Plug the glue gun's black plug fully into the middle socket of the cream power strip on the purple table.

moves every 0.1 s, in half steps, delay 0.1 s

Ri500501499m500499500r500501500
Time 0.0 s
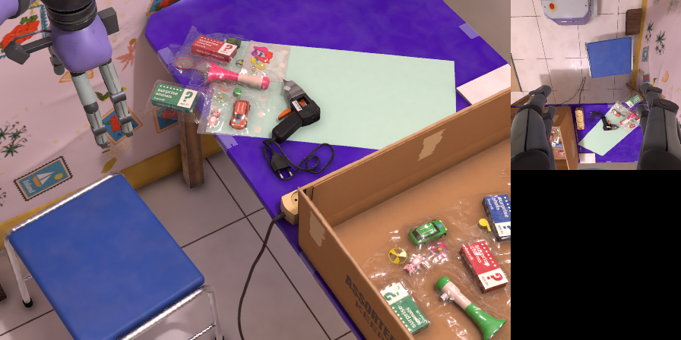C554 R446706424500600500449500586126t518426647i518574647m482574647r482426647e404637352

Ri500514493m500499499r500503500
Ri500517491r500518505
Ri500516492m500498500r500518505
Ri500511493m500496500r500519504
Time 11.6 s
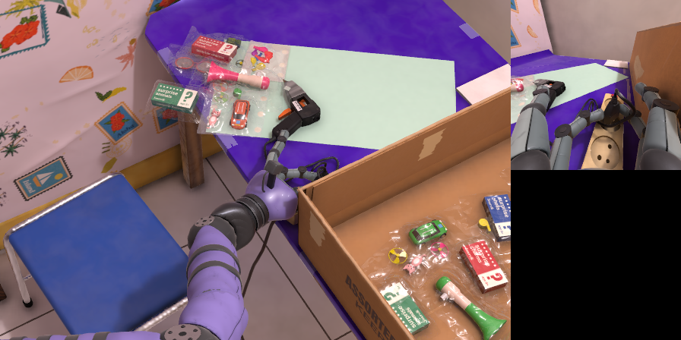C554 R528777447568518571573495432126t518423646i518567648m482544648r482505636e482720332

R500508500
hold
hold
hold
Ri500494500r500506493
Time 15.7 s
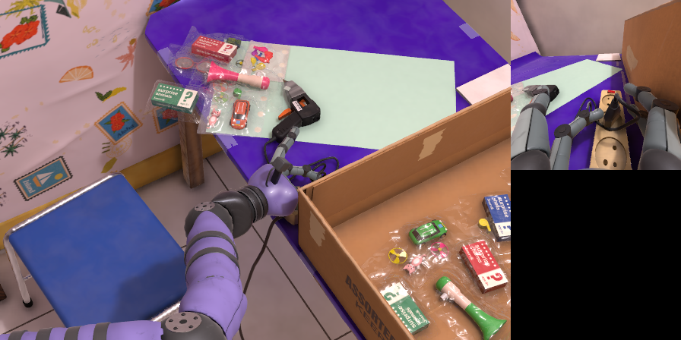C554 R531778448576525561561508421111t518423646i518550647m482559647r482504637e482721337

R504502505511532524500e497514532
R506508499507522515500
R508508494503512507500m500499500
R503504497
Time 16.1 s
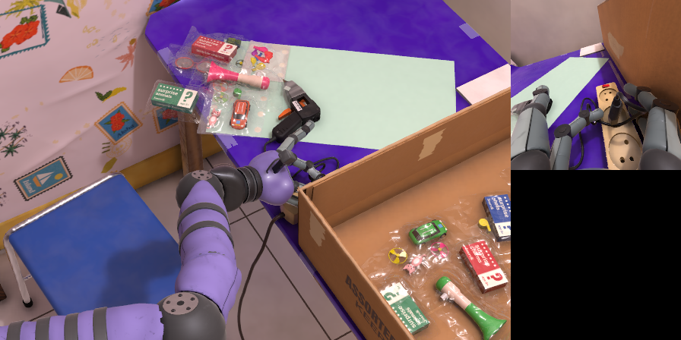C554 R532780448582534546541522411111t518423646i518550647m482560647r482504637e481723344

R498502495
R490500492
R485500491
R480498496
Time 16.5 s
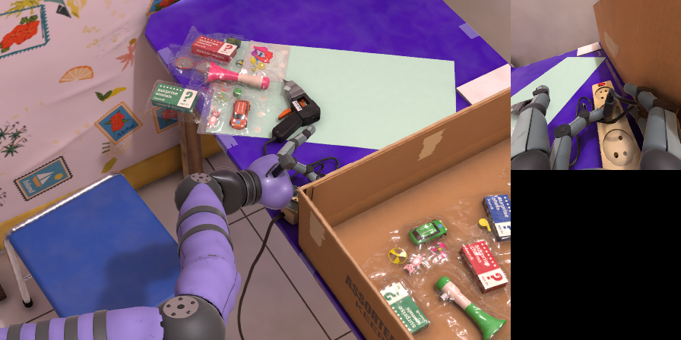C554 R532780446582534545539523411111t518423646i518550647m482559647r482503638e481723343

R482498495
R486498493r500501500
R491494495
R493488499499498498500r500502499
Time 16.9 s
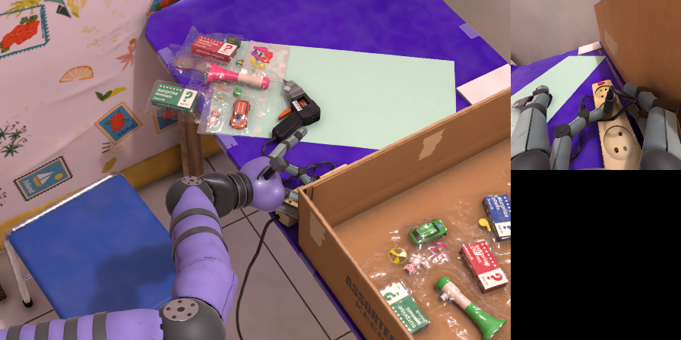C554 R528780445582534546540523411111t518423646i518550647m482559647r482503638e481722342

R497484499496490491500r500501499
R501482502493478484500
R502484505489464476500r500499500
R505490506486458469500
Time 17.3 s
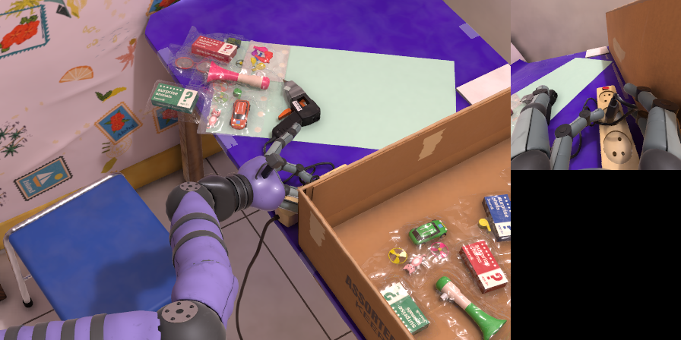C554 R527777446579529554552515416111t518423646i518550647m482559647r482505637e481719340

R506496504488460468500
R504500500493468475500
R502500499498482486500
hold
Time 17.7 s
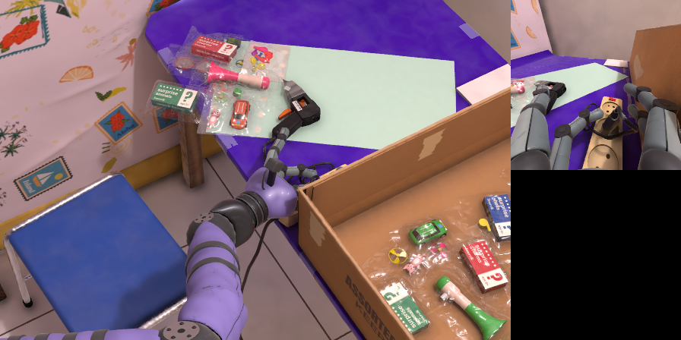C554 R528776447567519572573496432111t518423646i518550647m482559647r482504637e482719333

hold
R500500500500500500500
R499500498
R494498496
R490498492500502500500
R487500491500504500500
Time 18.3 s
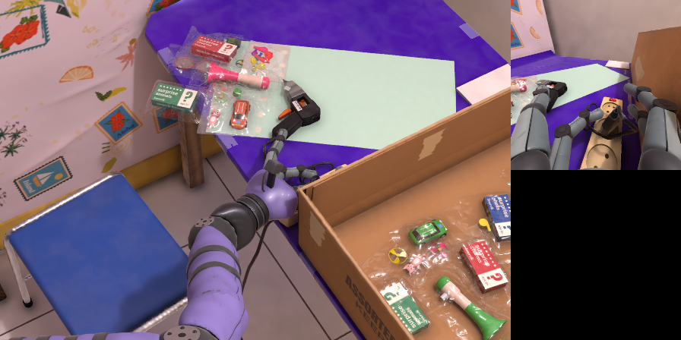C554 R528775447567518572574495433111t518423646i518550647m482559647r482504637e482719331

R488500492
R494500496500502500500
R499500498
hold
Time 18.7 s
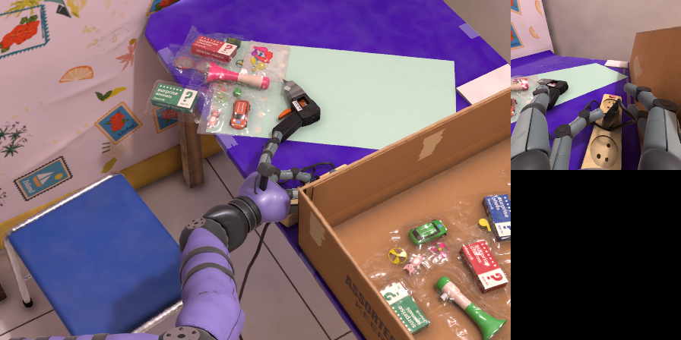C554 R525776445568518571573495432111t518423646i518550647m482559647r482504637e482719331

hold
Rm500484501r500506494
Rm500482502
Rm500482501
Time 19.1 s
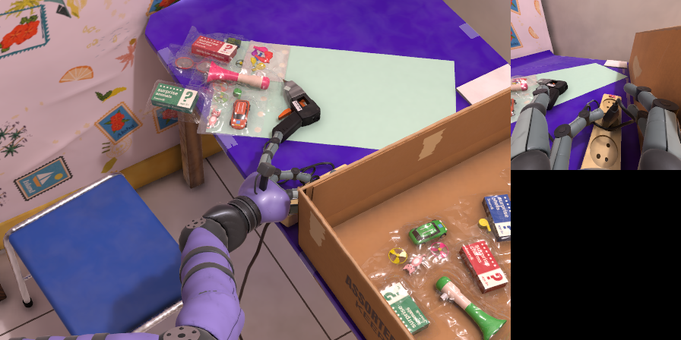C554 R525776445568518571573495431111t518423646i518550647m482557647r482505636e482719331

Rm500483499r500504496
Rm500486499r500505495
Rm500482498r500506494
Rr500508493
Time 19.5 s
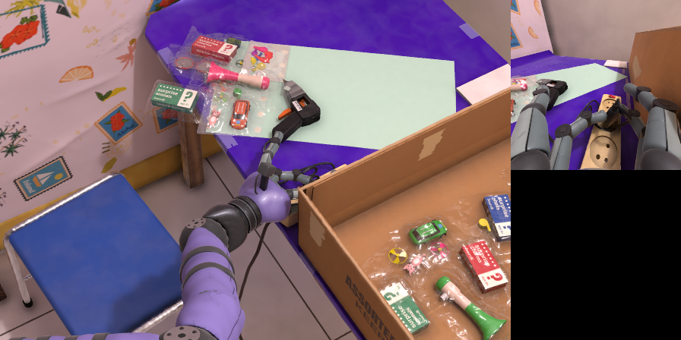C554 R526776445568518571573495431111t518423646i518550647m482541648r482508632e482719331

Rm500483498r500509493
Rr500511492
hold
Rr500511493
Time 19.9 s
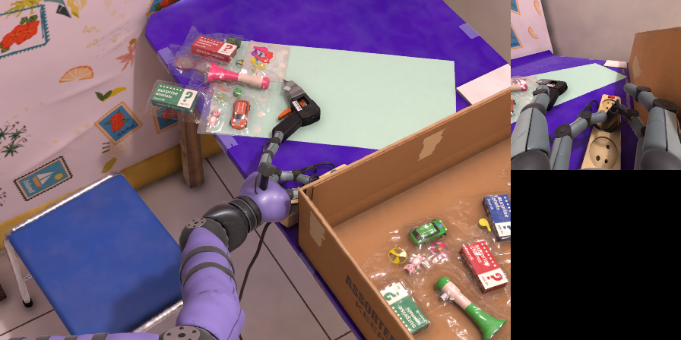C554 R526775445568518571572495431111t518423647i518550647m482540648r482508632e482719331

hold
hold
R501500502
R501500506
R501500508
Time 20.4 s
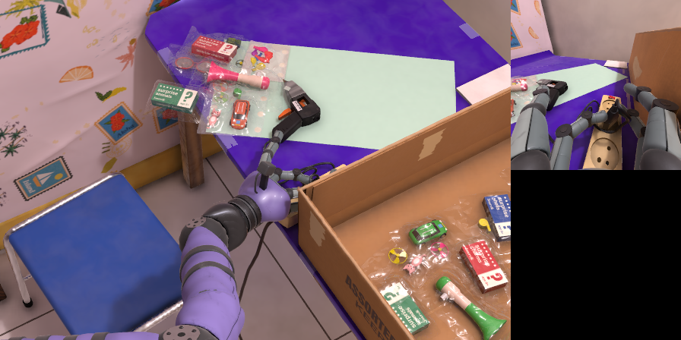C554 R526775446568518571573495431111t518423647i518550647m482540648r482509632e482719331

R501500508
R501500506
hold
hold
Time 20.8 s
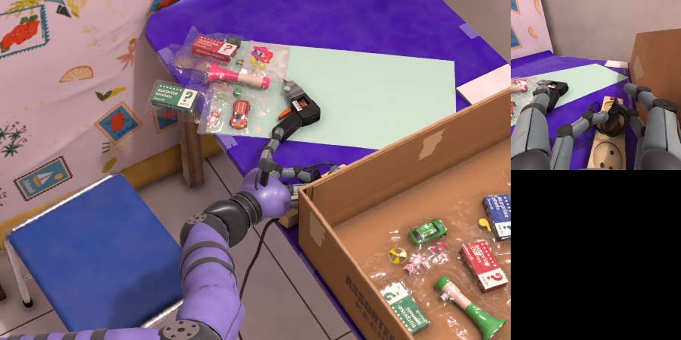C554 R526775447568518571572495431111t518423647i518550647m482540648r482510631e482719333

hold
R500506500
R500510500
R500514500
R499518498
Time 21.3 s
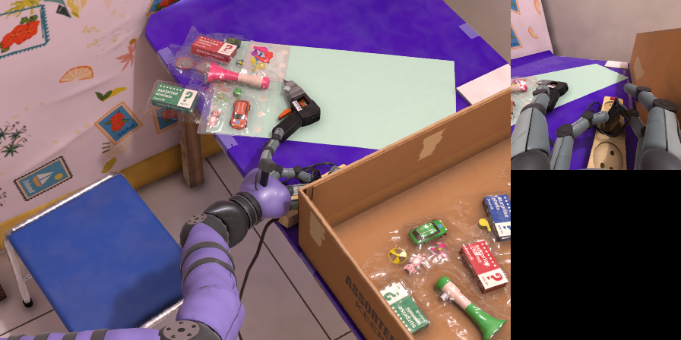C554 R526775447568517571572494431111t518423647i518550647m482540648r482510631e482719333

R499520498
R499524498t500501500r500499501
R499526498r500498501
R498522496r500497502
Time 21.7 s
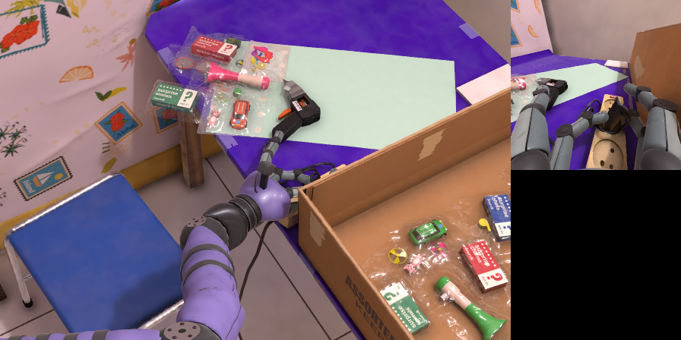C554 R526777447569517571572494431111t518423647i518550647m482540648r482510631e482721333

R497522499
R497518499t500499499r500501501
R496506500r500506499
R494496501
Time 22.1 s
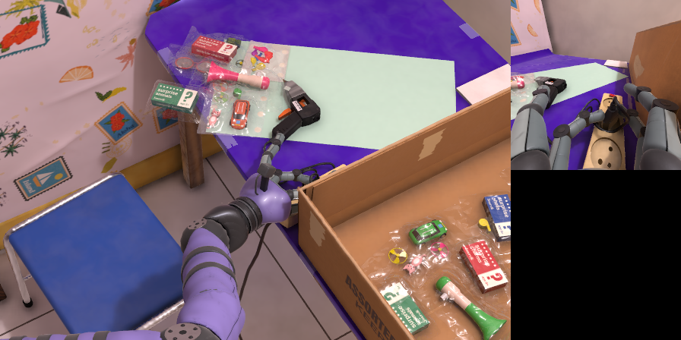C554 R526778446569517571572493431110t518424646i518550647m482539648r482505634e482721333

Re500502491
R498498501r500505495
Rr500508493
Rr500510491
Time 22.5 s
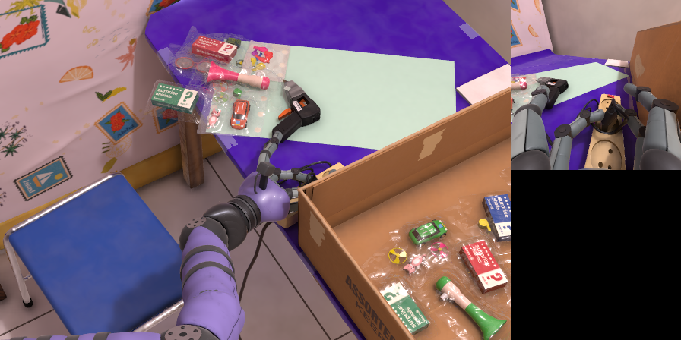C554 R526777447568518571573494431110t518423646i518550647m482536648r482505635e482721332

Rr500512489
Rr500512489
Rr500512490
hold
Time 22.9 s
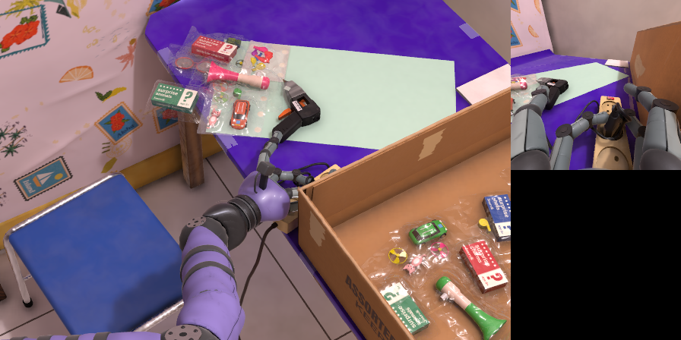C554 R525777447568518571573495431111t518423646i518550647m482532647r482512628e482721332

Rr500495506
Rr500490509
Rr500487510
Rt500501501r500493505
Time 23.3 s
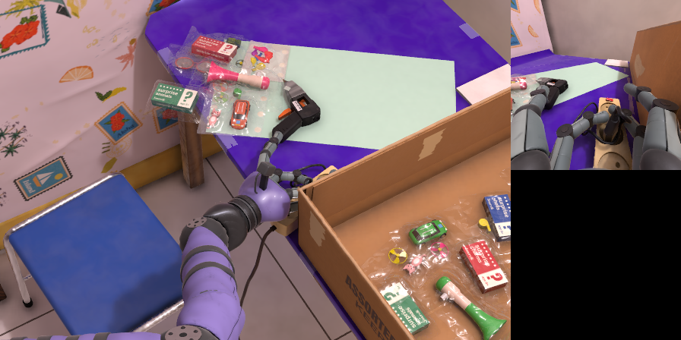C554 R526777447568518571573495431110t518423646i518550647m482527646r482509632e482721332

Rr500501499
Rr500505496
R500500500t500500499m500505500r500497504
Rm500518502r500496505
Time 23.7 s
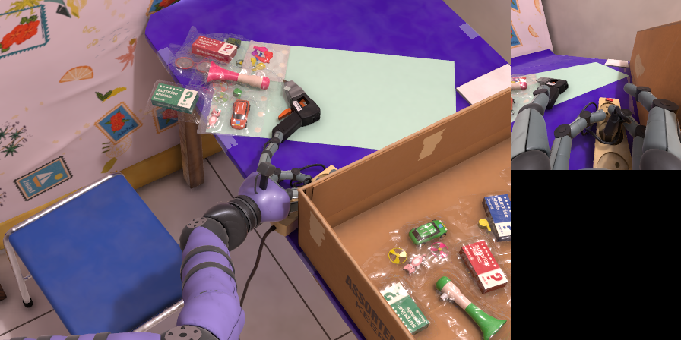C554 R526777447568518571573495431110t518424647i518550647m482526646r482506634e482721332

Rt500499499
Rm500518501r500497503
Rt500499500m500516499
Rm500512498
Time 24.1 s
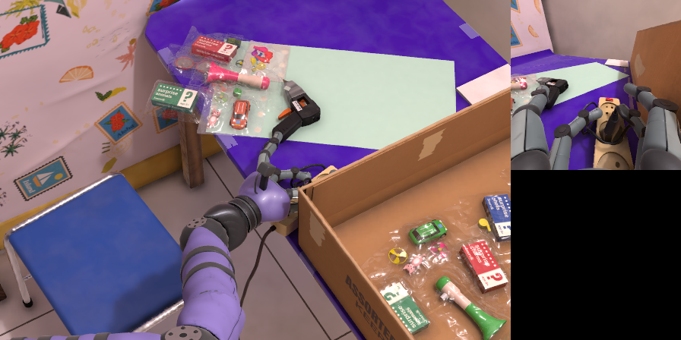C554 R526777447568518571573495431110t518423645i518550647m482545648r482502639e482721332

Rm500507499
Rm500502499
hold
hold
R500480500
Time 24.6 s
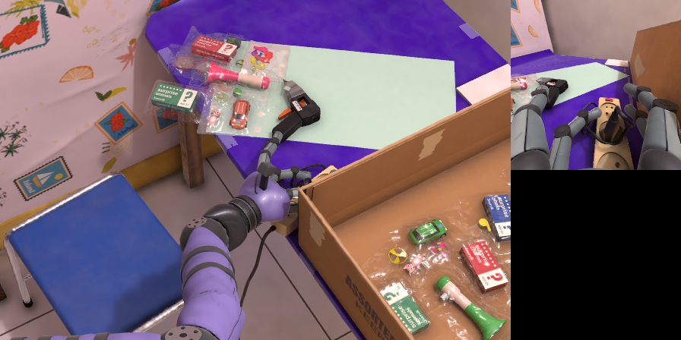C554 R526777447568518571573495431111t518423646i518550647m482554647r482501640e482721332

R500460500
R497448499
R494446501
R487442499498502501500
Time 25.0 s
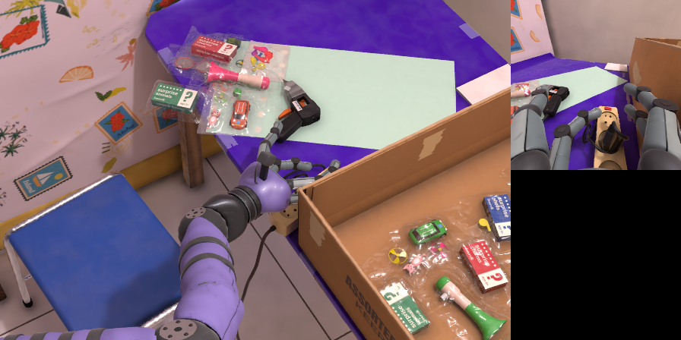C554 R525769447568518571573495431111t518423646i518550647m482554647r482501640e482715331

R476442500497504503500
R461444500495506504500
R447450500492508506500
R439454497493508508500
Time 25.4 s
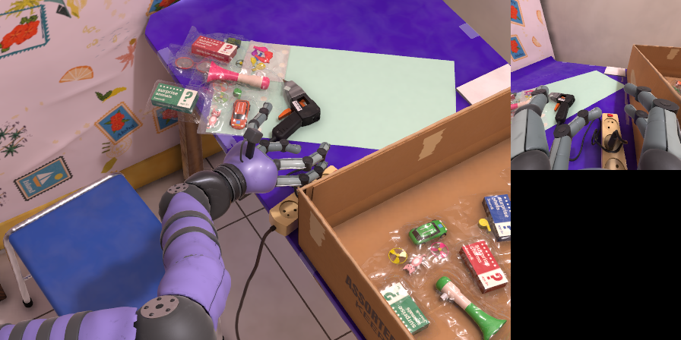C554 R519757446570522568570495429111t518423646i518550647m482554647r482501640e479702332

R441458496493510510500e476440515
R463476497
R487492499
hold
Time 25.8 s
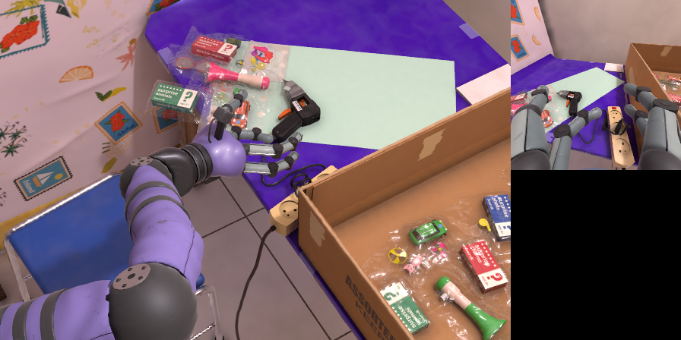C554 R509750445572528563567495426111t518423646i518550647m482554647r482501640e474690335

hold
hold
hold
hold
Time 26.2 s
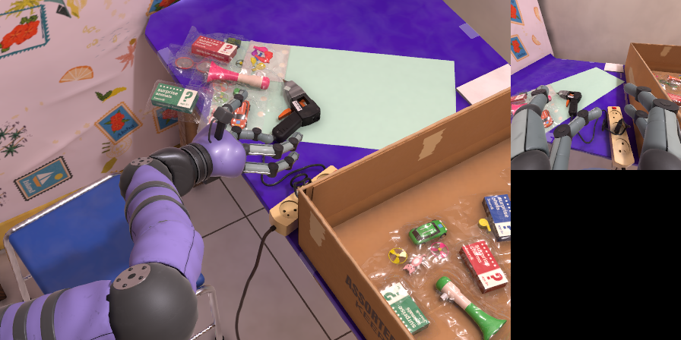C554 R509750445572528563567495426111t518423646i518550647m482554647r482501640e474689335

hold
hold
hold
hold
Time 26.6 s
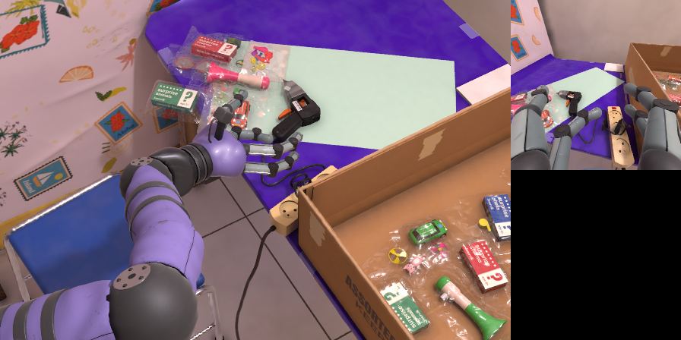C554 R509750445572528563567495426111t518423646i518550647m482554647r482501640e474689335

done
